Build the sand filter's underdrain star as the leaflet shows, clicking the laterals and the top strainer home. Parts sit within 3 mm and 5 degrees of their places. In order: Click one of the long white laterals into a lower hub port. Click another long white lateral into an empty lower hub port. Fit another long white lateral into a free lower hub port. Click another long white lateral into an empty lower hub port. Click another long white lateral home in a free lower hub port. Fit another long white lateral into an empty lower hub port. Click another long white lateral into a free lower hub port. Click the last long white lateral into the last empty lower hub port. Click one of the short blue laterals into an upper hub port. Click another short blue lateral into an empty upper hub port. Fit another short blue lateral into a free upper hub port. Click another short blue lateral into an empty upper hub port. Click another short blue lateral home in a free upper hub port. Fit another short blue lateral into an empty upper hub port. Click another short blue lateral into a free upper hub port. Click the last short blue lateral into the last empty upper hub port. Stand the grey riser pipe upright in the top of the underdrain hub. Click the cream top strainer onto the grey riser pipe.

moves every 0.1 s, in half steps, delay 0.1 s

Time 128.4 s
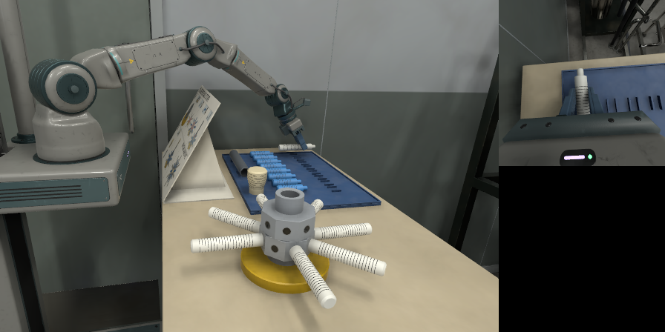C519 R559585562552585512524500403023e465500509

R469448404501488502500
R464452390501488502500
R461458385498486501500
R458462385498486501500
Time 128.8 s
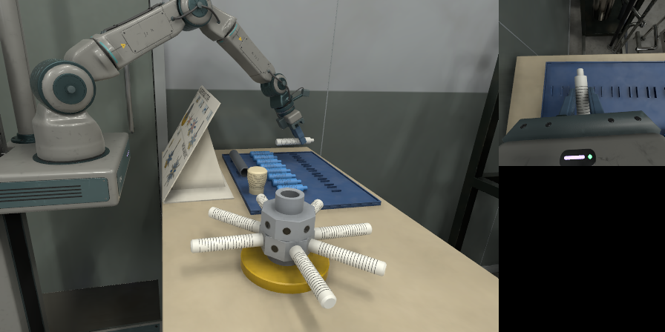C519 R553575541550585517532500405023e463476497

R458466385501486502500
R457470383501486502500
R457474383498484501500
R455476384498484501500
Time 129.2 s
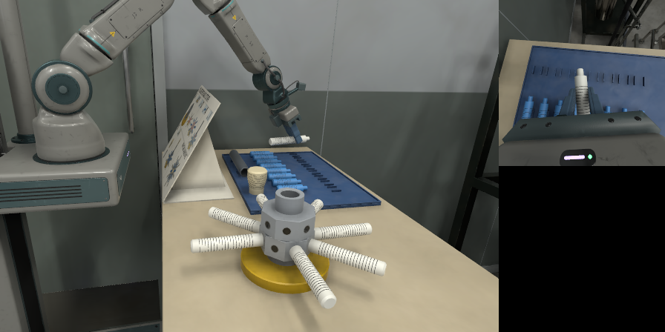C519 R544568516548585523542500409023e461459476

R453480385501486502500
R453482385501486502500
R455486387501484502500
R453488388501484502500
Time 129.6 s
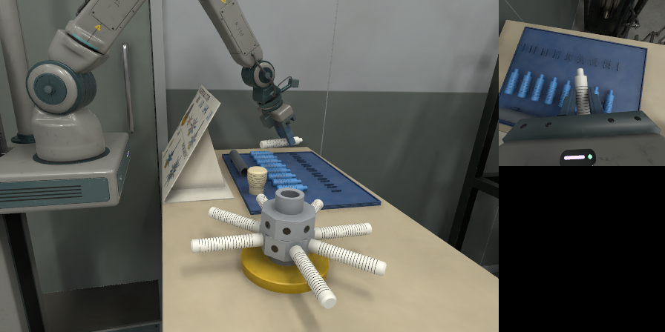C519 R535564491545585527552499415023e458449451

R451488385501484502500e462490367
R451490385503484500500e452496374
R451492389502486499500e446504376
R450494388500486500500e438512374
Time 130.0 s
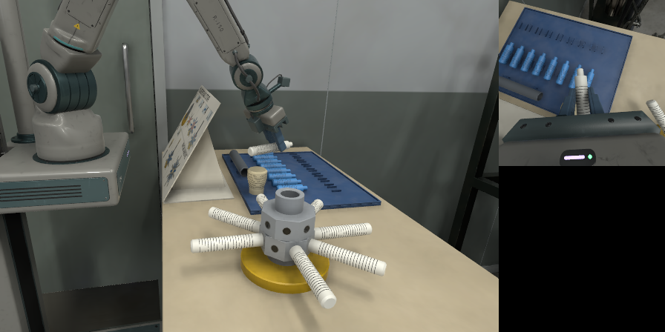C519 R525562467541585533562500421023e450447423

R449494383500484500500e429518379
R448496382500484500500
R448496382502486499500
R449494383503486500500
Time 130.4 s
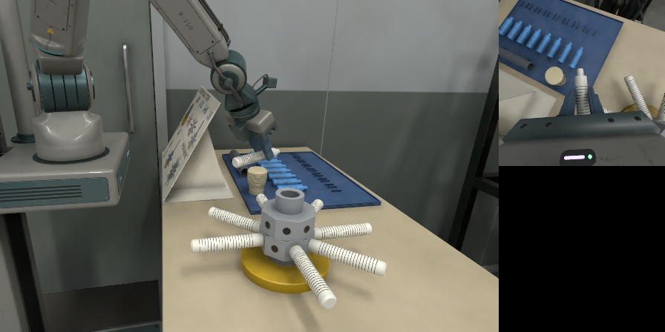C519 R515561442538585537570500429023e435450398

R448496382501486502500
R451498382500488500500
R452498384500488500500
R455502381500488500500
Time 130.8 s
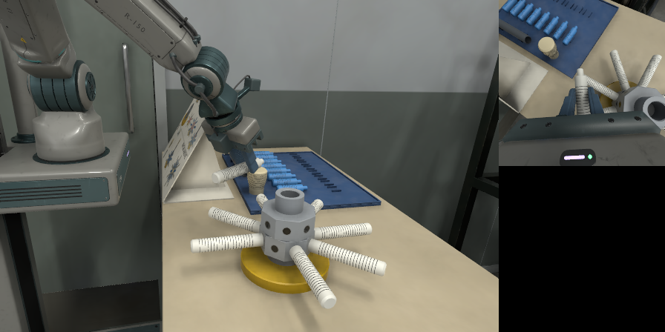C519 R505560420534585541576500435023e416458379

R459508379500488500500
R469516379500488500500
R480524381500488500500
R499540387498490501500
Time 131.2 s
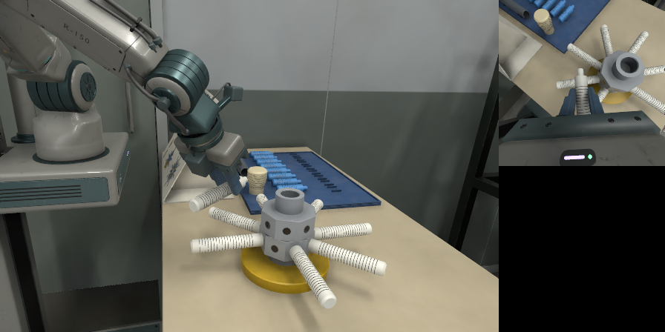C519 R497562390530585544583500444023e402468368

R519554397498492501500
R537564416
R552570435499498498500
R554564463499498498500
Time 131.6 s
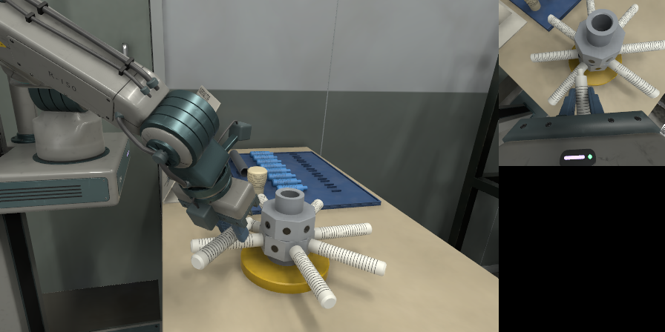C519 R500572371527585546585501448023e406483360

R549550486
R535532504
R521514512
R510504510
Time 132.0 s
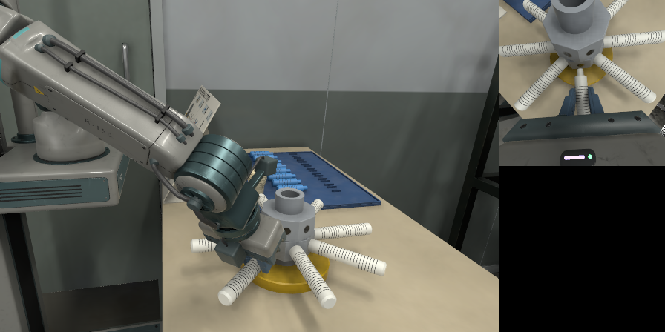C519 R511583367527585546586500449023e416494357

R505500506
R502500503
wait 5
R498500497
R496500495498500501500
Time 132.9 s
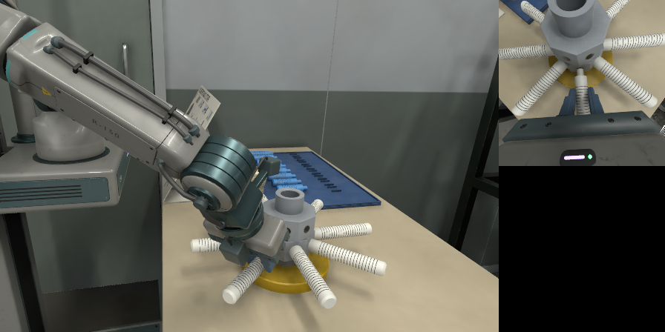C519 R512583368527585545586500449023e418494357

R495502496497500502500
R498504501497502502500
R502502506
R505500511
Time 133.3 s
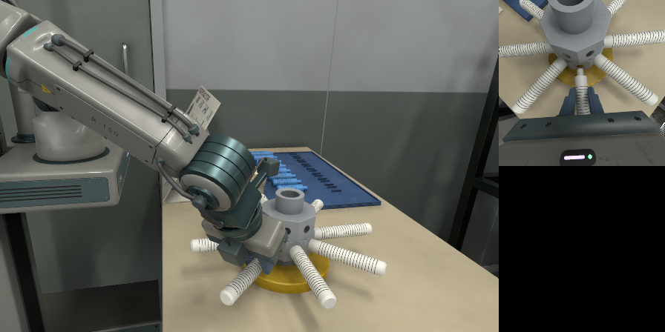C519 R511584368527586544585500448023e418493357

R505500511
R507500510
R507500510
R507500512
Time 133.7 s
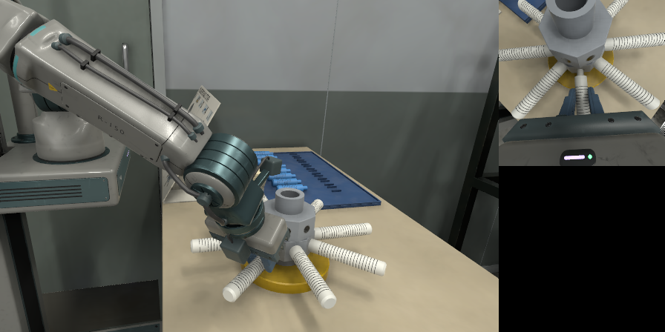C519 R512584369527586544585500448023e419492358

R505500511
R505500511
R505500511
R505500511
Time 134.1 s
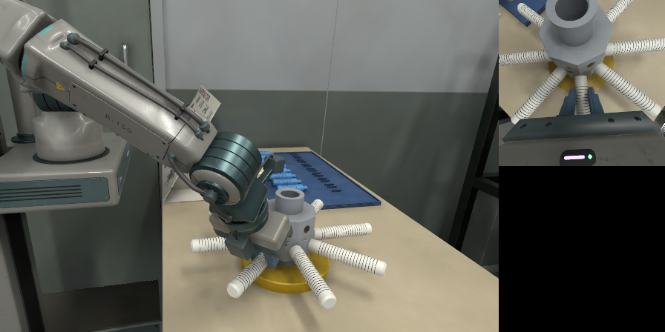C519 R513584372527586544585500448023e420492358

R507500512
R509500516
R511500519
R515500524
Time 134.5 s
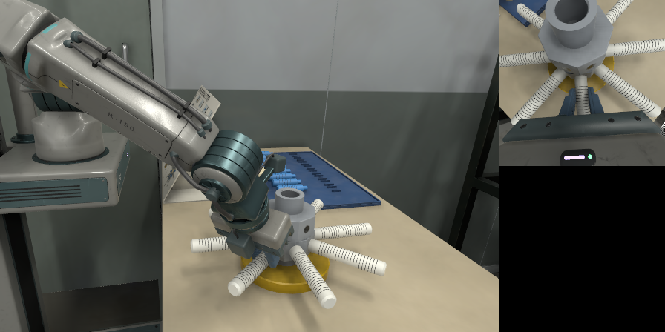C519 R514584372527586543585500447023e421491358

R516500528502498499500
R501500502500498500500 B500500500
hold
R500500503
